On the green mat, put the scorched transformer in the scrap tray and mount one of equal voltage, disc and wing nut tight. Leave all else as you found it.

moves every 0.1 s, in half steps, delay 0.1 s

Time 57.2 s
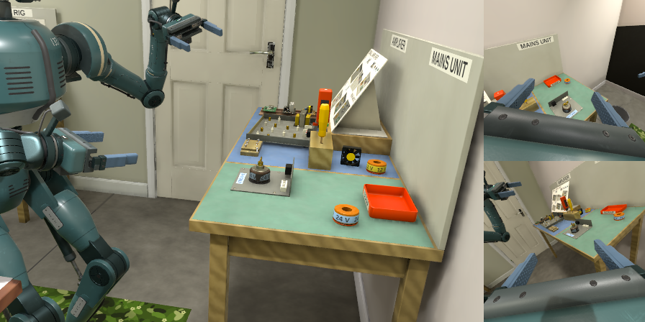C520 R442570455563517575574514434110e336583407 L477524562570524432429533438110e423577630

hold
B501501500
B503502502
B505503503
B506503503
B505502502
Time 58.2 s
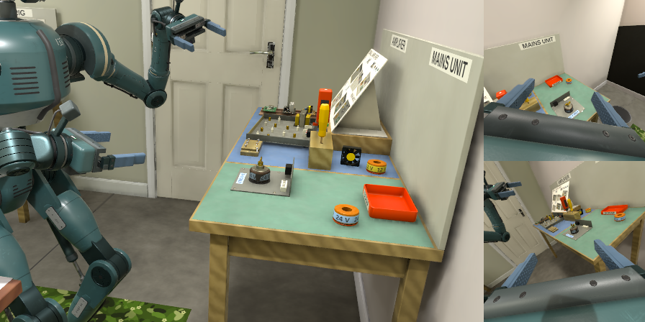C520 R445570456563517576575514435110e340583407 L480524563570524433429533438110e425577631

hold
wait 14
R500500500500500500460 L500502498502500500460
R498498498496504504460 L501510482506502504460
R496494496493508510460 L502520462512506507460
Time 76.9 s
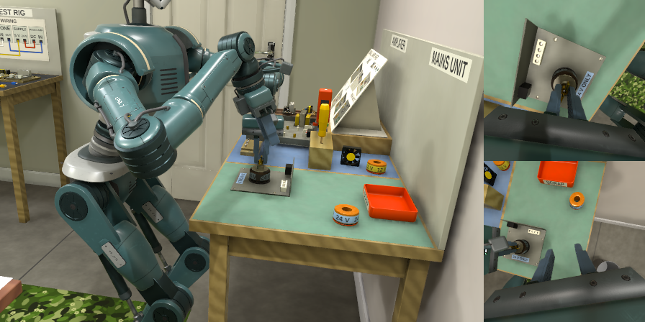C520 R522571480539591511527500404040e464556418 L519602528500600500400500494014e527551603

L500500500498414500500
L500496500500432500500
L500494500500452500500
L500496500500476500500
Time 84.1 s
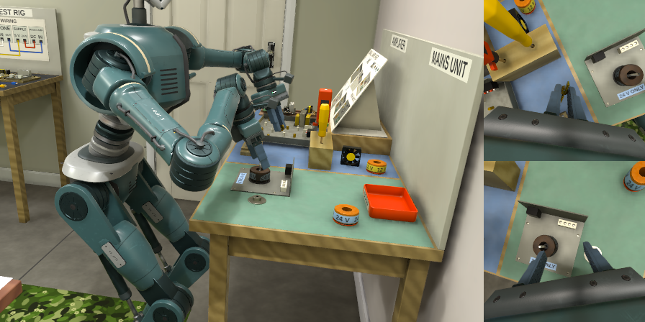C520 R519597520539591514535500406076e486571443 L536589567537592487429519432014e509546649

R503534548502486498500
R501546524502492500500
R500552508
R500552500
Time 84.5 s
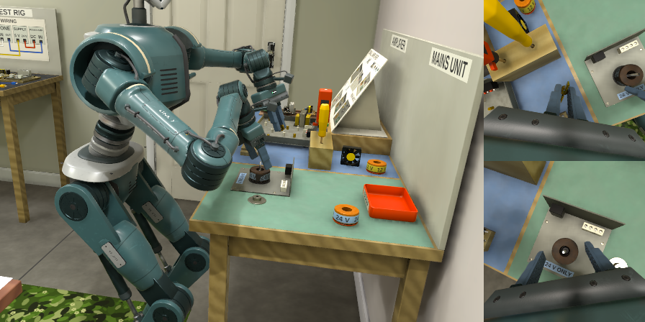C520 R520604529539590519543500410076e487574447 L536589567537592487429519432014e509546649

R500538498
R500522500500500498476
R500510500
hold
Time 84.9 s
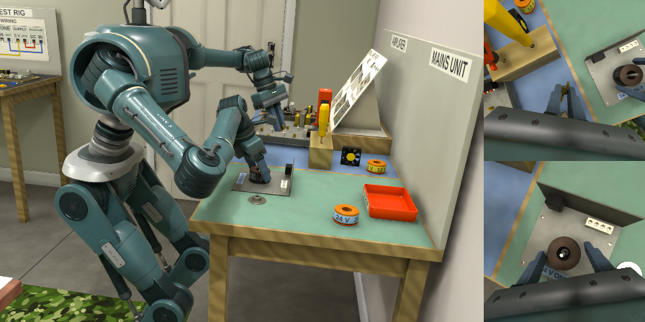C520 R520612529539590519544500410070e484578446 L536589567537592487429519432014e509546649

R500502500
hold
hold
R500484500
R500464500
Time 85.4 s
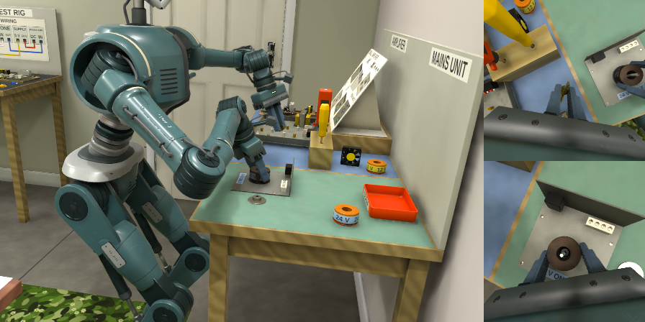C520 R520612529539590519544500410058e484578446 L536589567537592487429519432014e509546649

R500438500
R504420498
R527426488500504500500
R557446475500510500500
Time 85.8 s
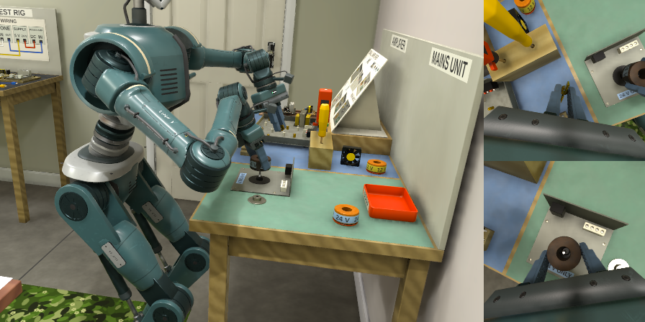C520 R520601529539590519544500410058e488574447 L536589567537592487429519432014e509546649

R580470463500512500500
R594488458500514500500
R598496456500514500500
R598496456500514498500
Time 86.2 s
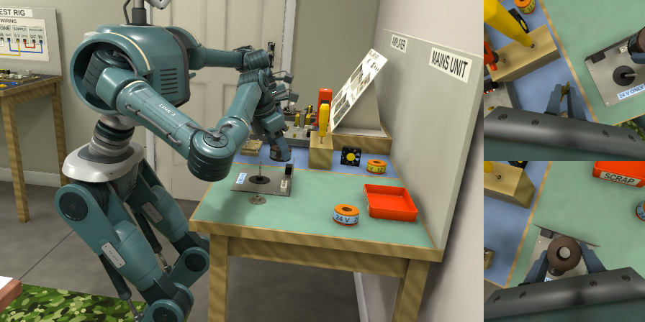C520 R535594522539591515536500407058e490568446 L536589567537592487429519432014e509546649

R598496456500514498500
R598496456500514498500
R598498456500514498500
R598498456500514498500
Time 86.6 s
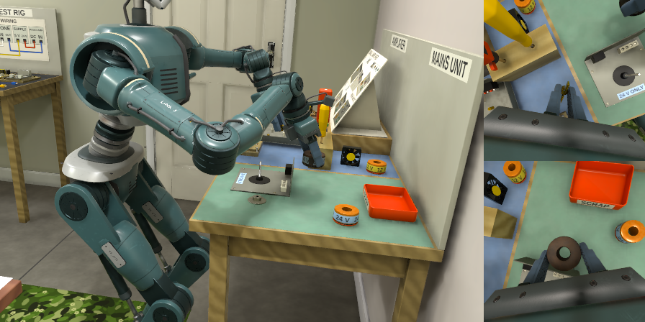C520 R556594513541591511526500404058e492564447 L536589567537592487429519432014e509546649

R598496456500514498500
R598496456500514498500
R598498456500516498500
R596500456500514498500
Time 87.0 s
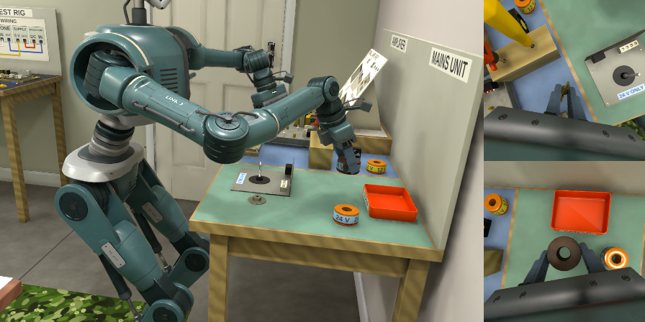C520 R577594503542591507516500401058e497560453 L536589567537592487429519432014e509546649

R588514461500512498500
R572528468500510498500
R545536481500508498500
R522532493
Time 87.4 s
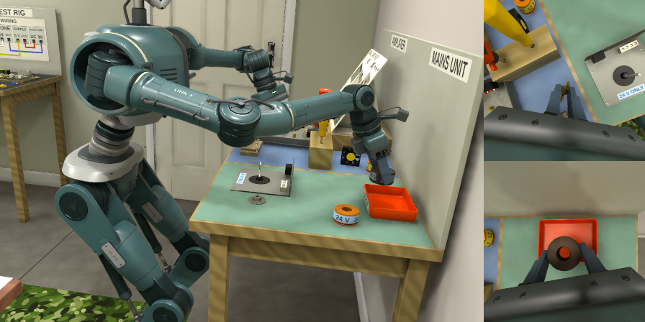C520 R596598495542591503507501400058e503555464 L536589567537592487429519432014e509546649

R506518498
hold
hold
hold
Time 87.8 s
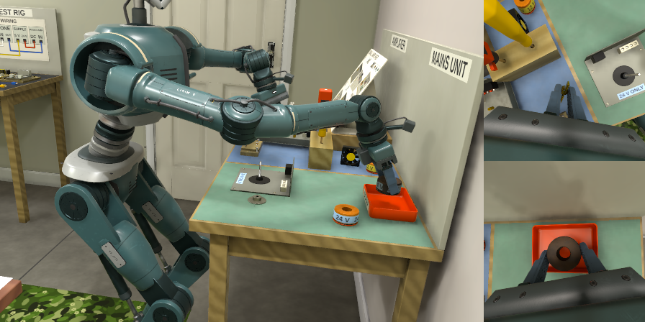C520 R598602493543590503505501400058e504556467 L536589567537592487429519432014e509546649

R500498502
hold
R498504502
R496518500
R496532498
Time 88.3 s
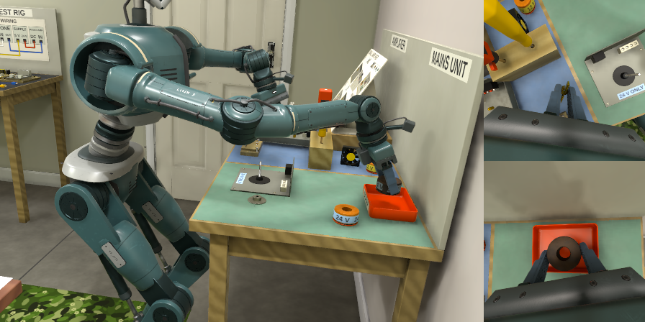C520 R598603494543590503505500400058e504556468 L536589567537592487429519432014e509546649

R498540500
R498536500
R500526500
R500514500
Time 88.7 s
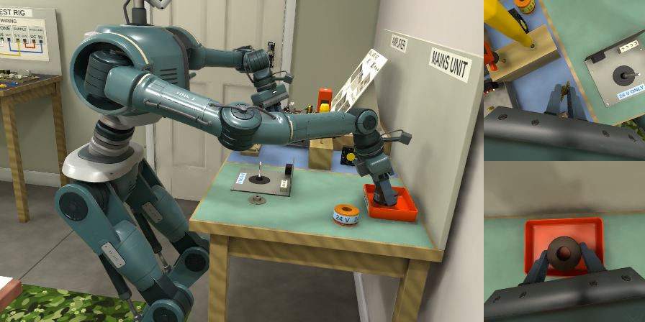C520 R598611494543590503505500400058e503560468 L536589567537592487429519432014e509546649

R498510502
R500506500
hold
R500502500500500500500
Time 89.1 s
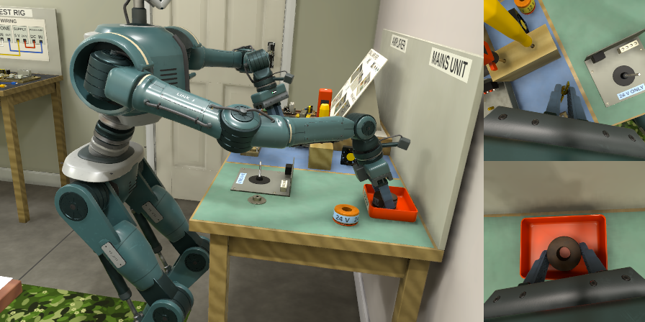C520 R598613494543590502505500400058e503561469 L536589567537592487429519432014e509546649

hold
hold
R500502500500500500510
R500500500
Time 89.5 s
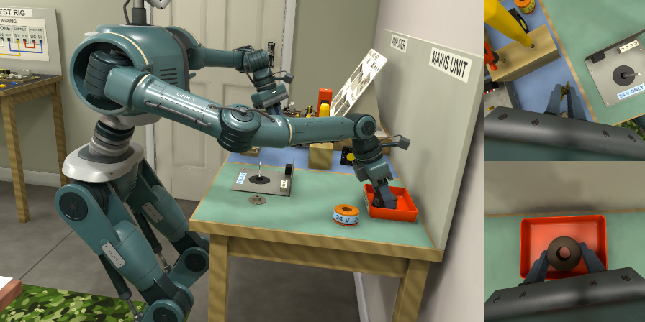C520 R598613494543590502505500400058e503561469 L536589567537592487429519432014e509546649

R500498500
R500494500
R500484500
R498472498500500500504
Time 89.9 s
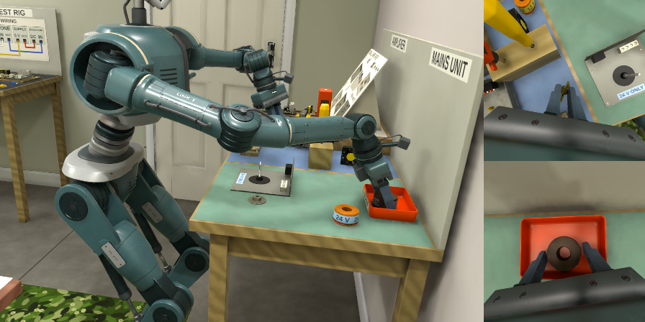C520 R598613494543590502505500400068e503561469 L536589567537592487429519432014e509546649

R494452494
R483438487500502500500
R458452472500506502500
R431480454500510502500
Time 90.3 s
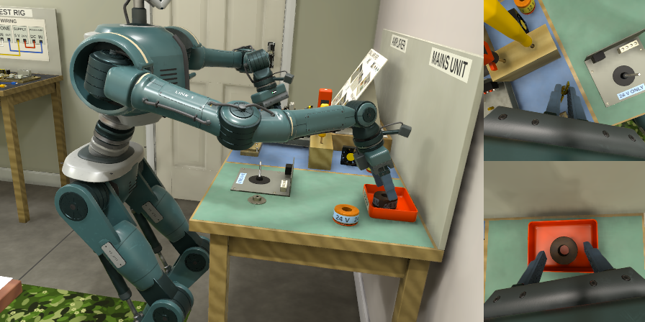C520 R596603493544590502505500400072e502558464 L536589567537592487429519432014e509546649

R418498443500512502500
R418500443502512502500
R425502448500510504500
R431504454500508504500
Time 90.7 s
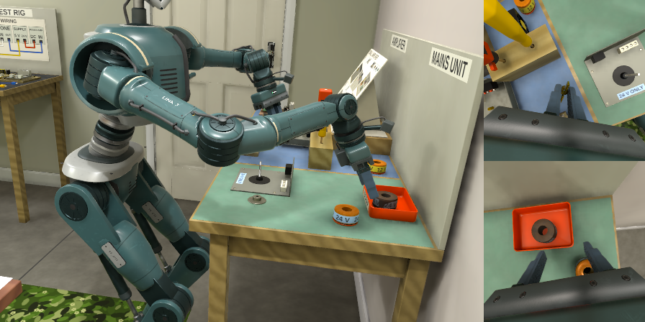C520 R581600482543590499497500400072e493561445 L536589567537592487429519432014e509546649

R450504465500506502500
R466502476500504502500
R483500491
R494502498500502500500
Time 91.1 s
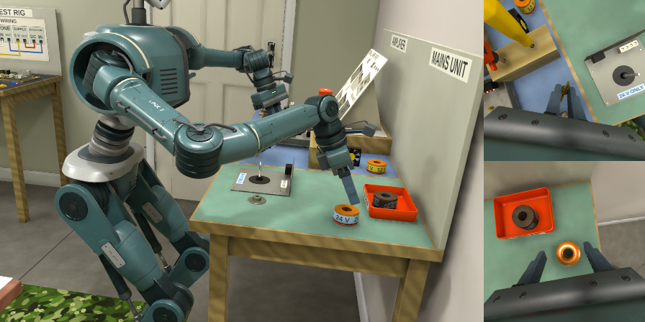C520 R570601474542591497492500400072e484563435 L536589567537592487429519432014e509546649

R500502500
hold
R500502500
R500512500
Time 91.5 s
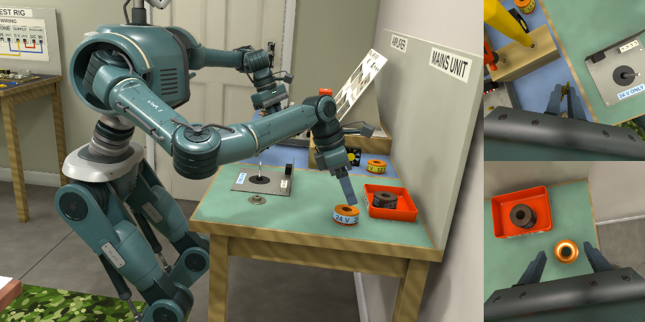C520 R569601474542591496491500400072e484563435 L536589567537592487429519432014e509546649

R500526500
R500536500
R498542500
R498542502
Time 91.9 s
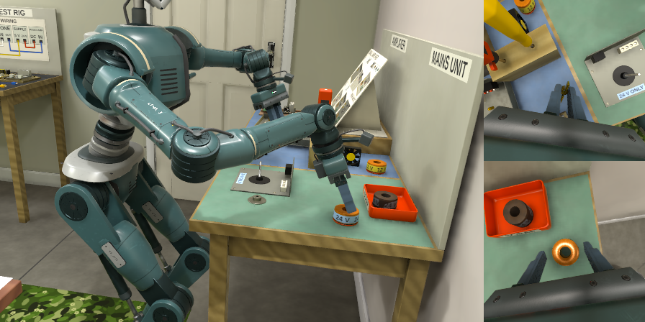C520 R569607474542591496491500400072e483565435 L536589567537592487429519432014e509546649

R500538500
R500526500
R500516500500500500480
R500508500
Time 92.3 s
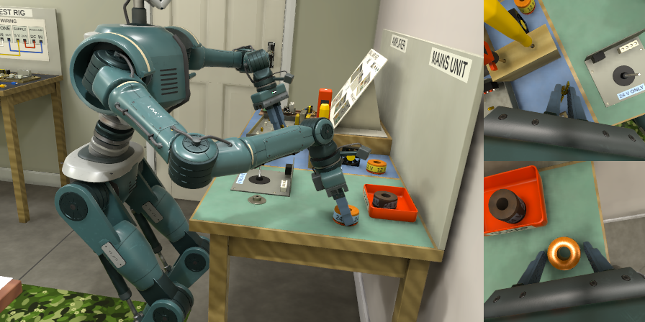C520 R569614474542591496491500400072e482568436 L536589567537592487429519432014e509546649

hold
hold
R500500500
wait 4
R500484500
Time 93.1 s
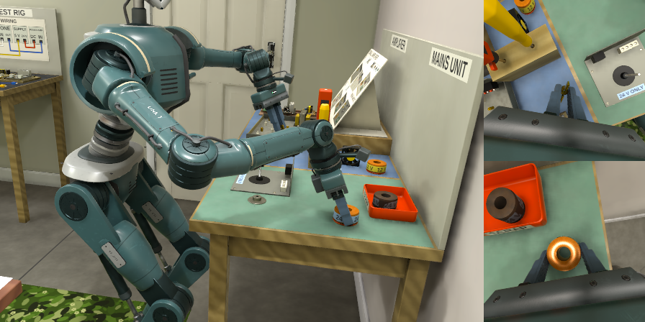C520 R569614474542591496491500400058e482568436 L536589567537592487429519432014e509546649

R500466500
R500436502
R494416506500498500500
R481412521500494500500
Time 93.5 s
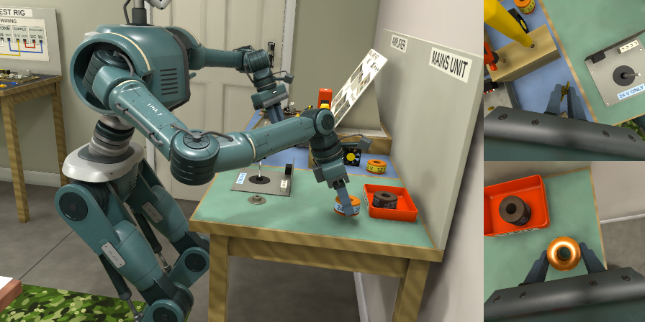C520 R568606474541591496491500400058e483566435 L536589567537592487429519432014e509546649

R464426540500488500500
R447456559500484500500
R438480572500480500500
R433496578500478500500
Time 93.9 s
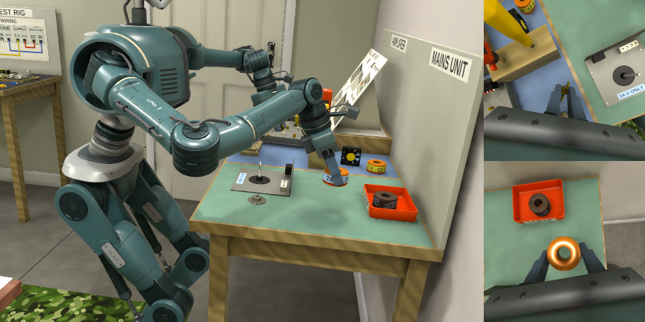C520 R560593484542591500501500400058e484561434 L536589567537592487429519432014e509546649

R431498580500478500500
R431500580500478500500
R431500578500478502500
R431500578502478502500
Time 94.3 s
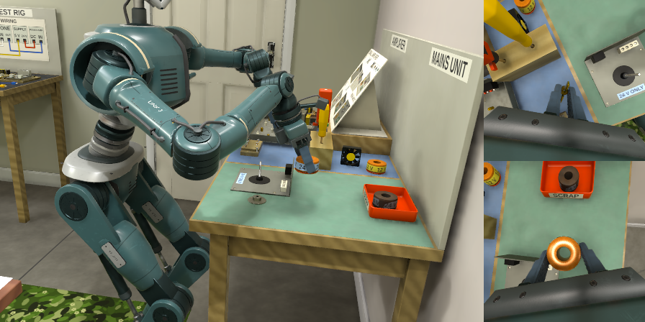C520 R545593500541591506517499401058e484563435 L536589567537592487429519432014e509546649

R431500580500478500500
R433500578500478500500
R432500576500478500500
R436502572500480500500
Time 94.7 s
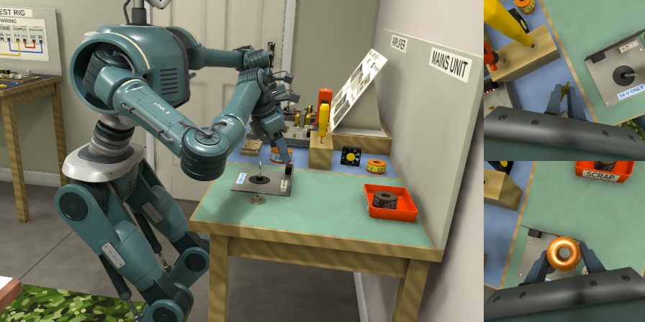C520 R531593517539591513533500406058e487566440 L536589567537592487429519432014e509546649

R444504566500482500500
R461512544502488500500
R479518523502494500500
R492514506
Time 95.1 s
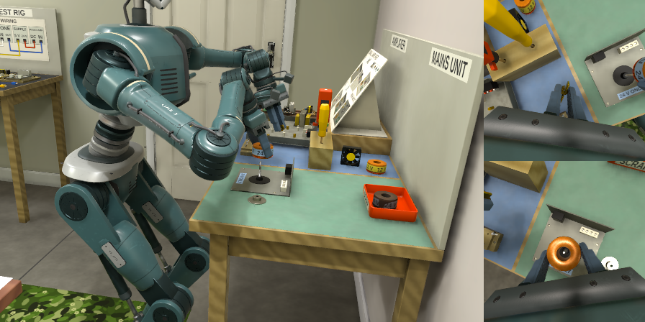C520 R520595528538591518543500410058e491568447 L536589567537592487429519432014e509546649

hold
R500498500
hold
R500500500
R500514500
R498530500
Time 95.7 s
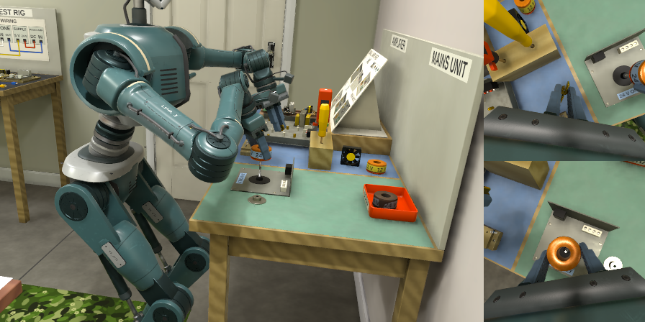C520 R520596529538591518543500410058e490570448 L536589567537592487429519432014e509546649

R498542498
R500546498
R500546500
R500540500
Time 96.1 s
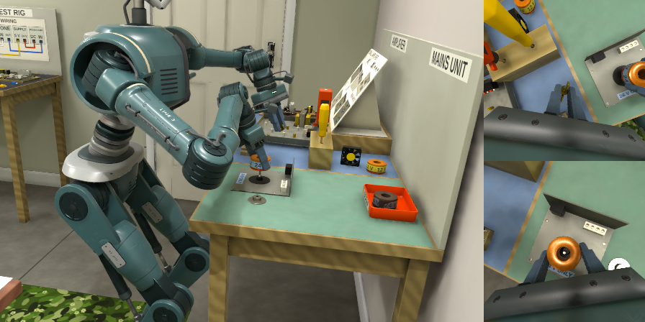C520 R520605529538591518543500410058e488574447 L536589567537592487429519432014e509546649

R498528500
R500516500
R500510500
R500508500
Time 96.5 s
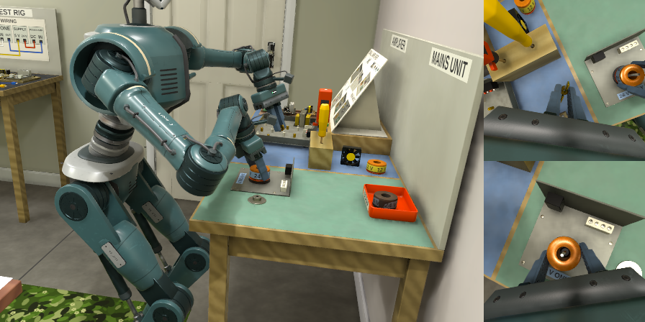C520 R520612529538591518543500410058e485577446 L536589567537592487429519432014e509546649

hold
hold
R500504500500500502513
hold
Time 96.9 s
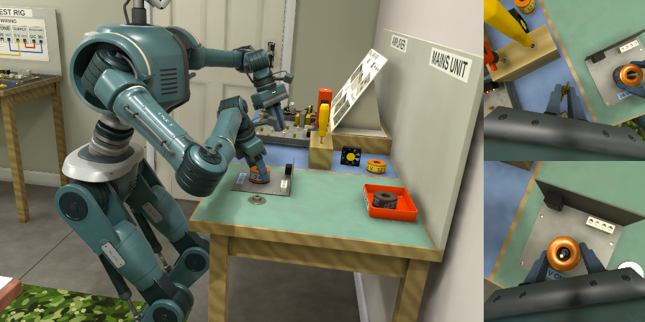C520 R520613529538591518543500410058e485577446 L536589567537592487429519432014e509546649

R500502500
R498494500
R498480500
R500464500
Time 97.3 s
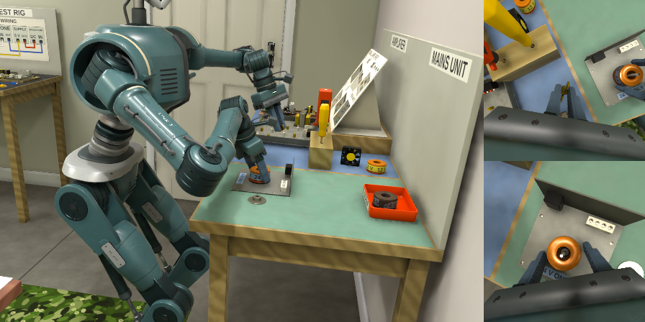C520 R520612529537591518543500410071e485577446 L536589567537592487429519432014e509546649

R500442496
R499428484500504500470
R497444452498514500500
R493470416498524502500
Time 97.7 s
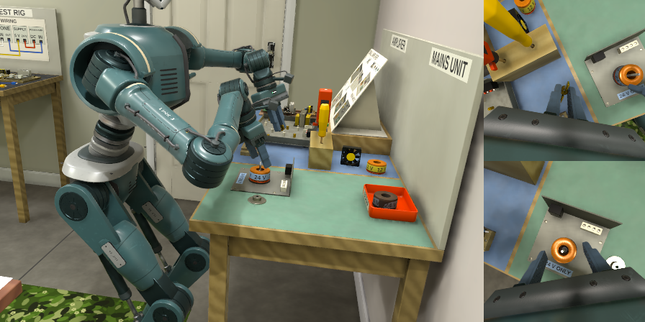C520 R520599526538591518541500409064e488572446 L536589567537592487429519432014e509546649

R492490398498530504500
R492502396498530504500
R492518408498526502500
R495532424500522502500
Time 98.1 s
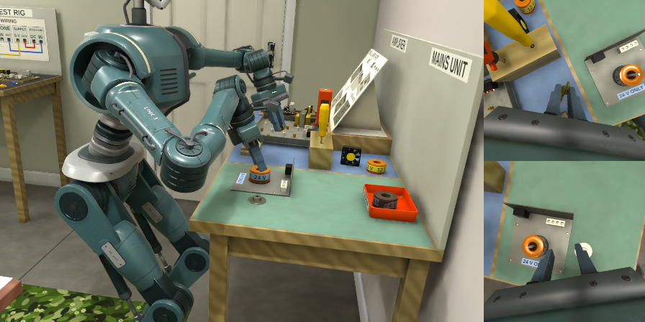C520 R518598505538592508521500402041e479569433 L536589567537592487429519432014e509546649

R497538452500514502500
R499532478
R500518496
R500508500
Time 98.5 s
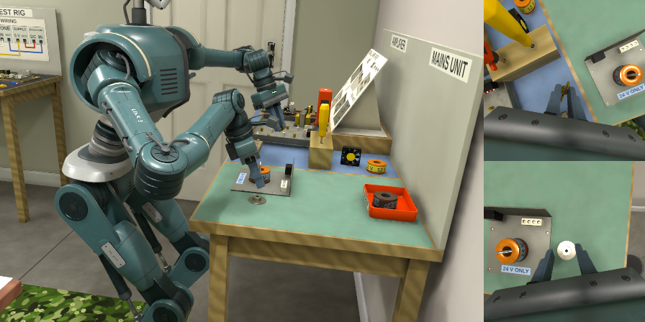C520 R517605497538592505513500401041e469570426 L536589567537592487429519432014e509546649

hold
hold
R500512500
R500526500
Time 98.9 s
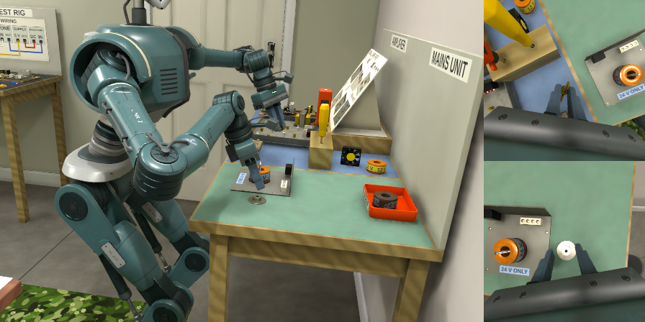C520 R517606497538592505513500401041e468570426 L536589567537592487429519432014e509546649

R500536500
R500538498
R500530500
R500520500500500500476
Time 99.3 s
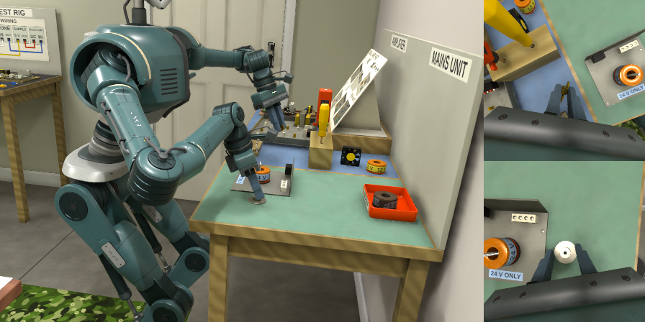C520 R517613497538592505513500401041e466573426 L536589567537592487429519432014e509546649

hold
R500504500
hold
hold
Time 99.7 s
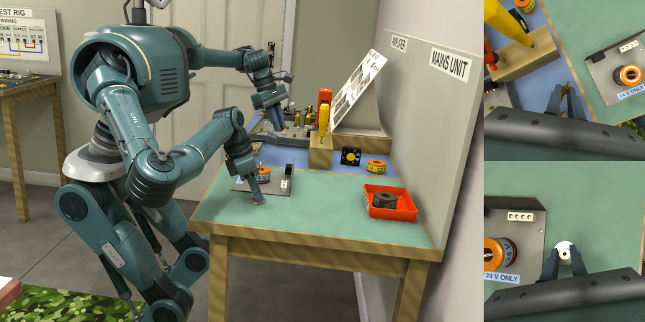C520 R518615497538592505513500401021e466574426 L536589567537592487429519432014e509546649

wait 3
R500484500
R500464500
R500434502
R500416508500498500500
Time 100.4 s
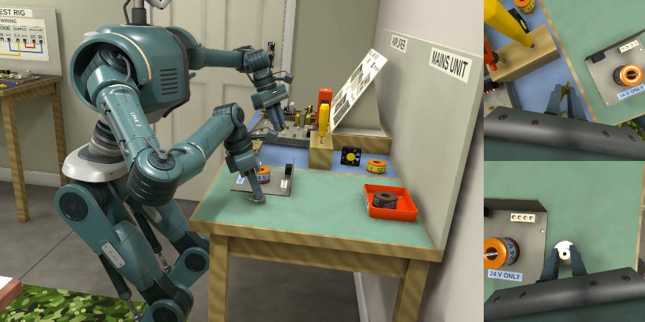C520 R517611497538592505513500401021e467572426 L536589567537592487429519432014e509546649

R502422538500490500500
R506444572500480500500
R510472596500474500500
R510490606500470500500
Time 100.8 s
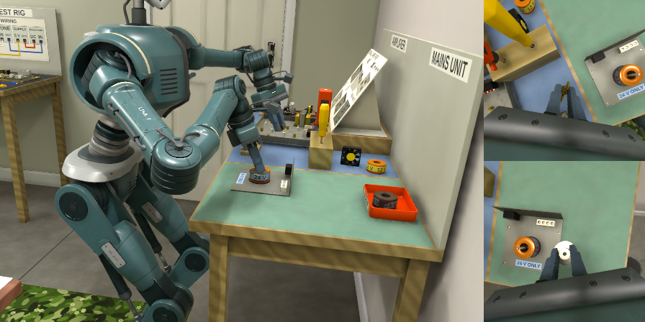C520 R518596505538592508521500402021e477568431 L536589567537592487429519432014e509546649

R508502598500472500500
R507506584500476500500
R505512556500484498500
R502518530502490498500
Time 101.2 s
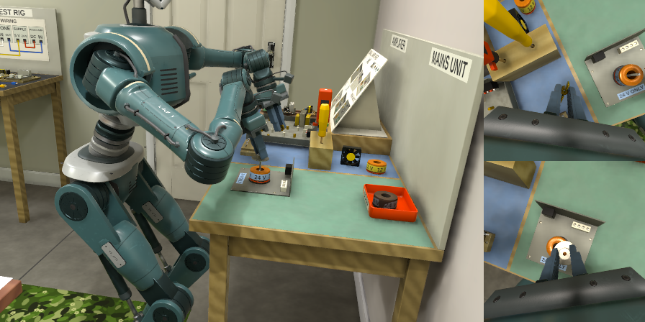C520 R520595525535593515540500408021e490570447 L536589567537592487429519432014e509546649

R501514512502496500500
hold
R500500500
hold
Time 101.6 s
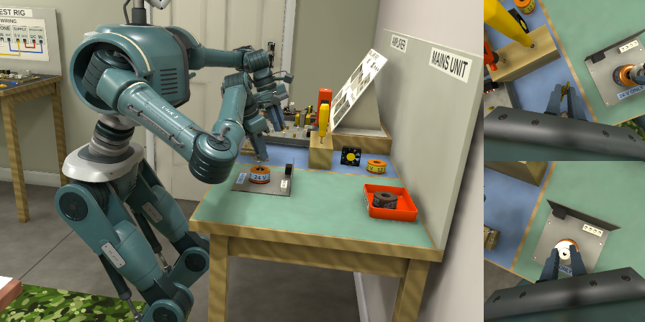C520 R520598529535592517544500410021e491571449 L536589567537592487429519432014e509546649

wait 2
R500502500
R500506500
R502508500
R502510500
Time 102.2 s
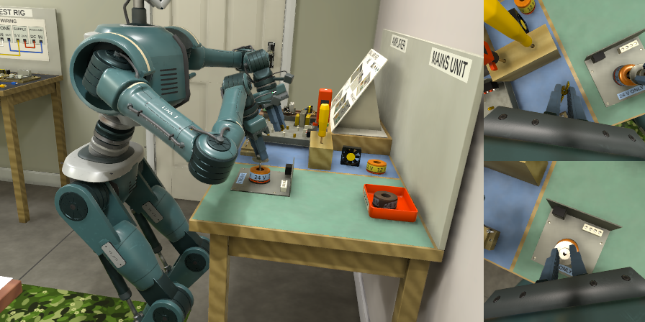C520 R520599529535592517543500410021e490571449 L536589567537592487429519432014e509546649

R500510500
R498510500
R500510500
R500512500
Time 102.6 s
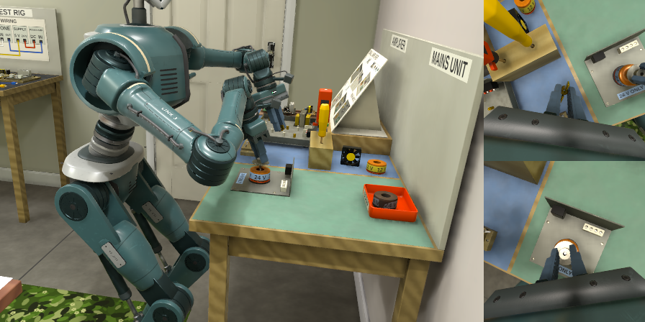C520 R520601529535592517543500410021e490572449 L536589567537592487429519432014e509546649

R500512500
R500510500
R500510500
R500510500
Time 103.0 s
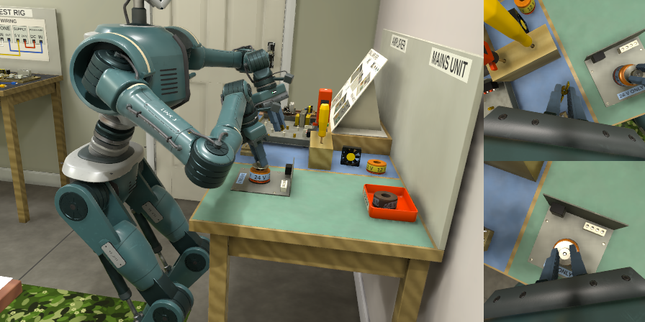C520 R520603529535592517543500410021e489573448 L536589567537592487429519432014e509546649

R500508500
R500508500
R500506500
hold
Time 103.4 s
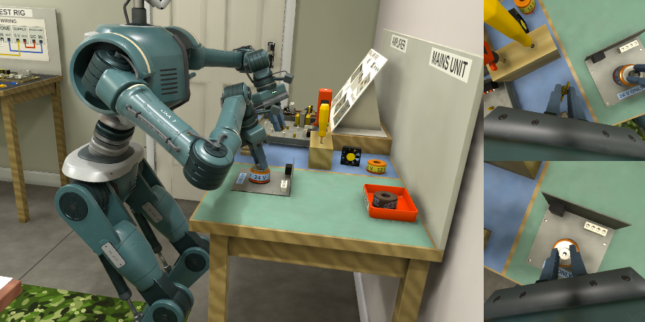C520 R520605529535592517543500410021e488574448 L536589567537592487429519432014e509546649

hold
R500502500500500500515
R500500500
R500498500
R500494500
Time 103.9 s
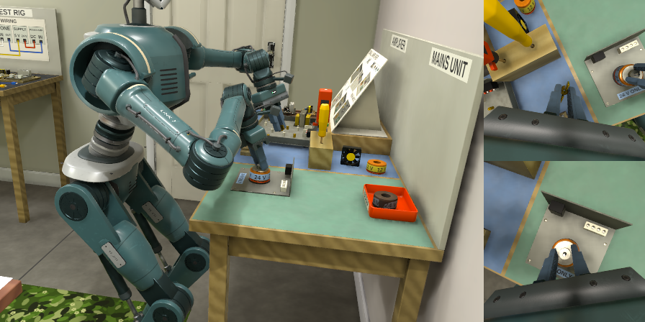C520 R520605529535592517543500410031e488574448 L536589567537592487429519432014e509546649

R498482500
R498468498500500500534
R501450486
R502442470500502500500 L498500498
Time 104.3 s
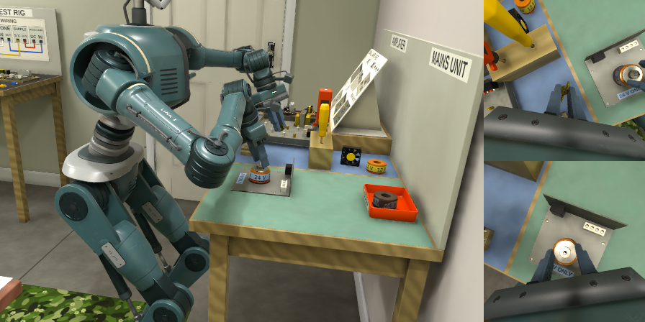C520 R520602529535592517543500410045e489573448 L536589567537592487429519432014e509546649

R502456440500506500500 L493502484500500504500
R501478414500510500500 L486504467503502510500
R502490402500510498500 L476508439507502516500
R502494402500510498500 L467510420509502521500e560498402
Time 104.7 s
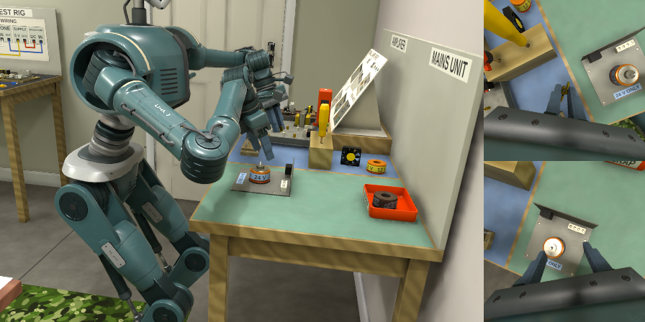C520 R521592517536592515540500408070e485568439 L534589564533593487428517433014e512547645

R504494400500510498500e425476424 L460510408510502525500
R502492402500510500500e424470430 L458510404510504527500
R502492408500510500500 L458512404510504525500
R503494420500508498500 L461512410509502523500
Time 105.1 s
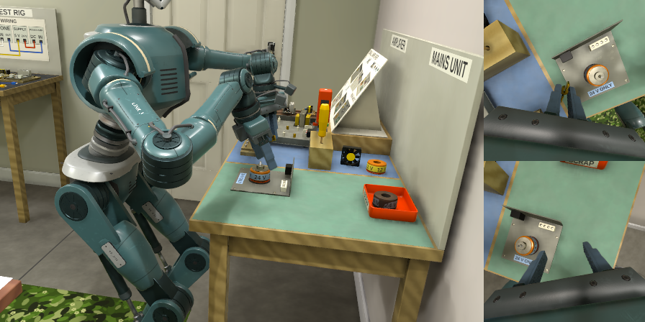C520 R521591496538592513533500406070e470563423 L526591545516599494424508435014e524547623

R502496440500506498500 L470518430507502520500
R502498460500504500500 L479524453505502514500
R501498482 L488530475
R500500494 L495528488500500502500
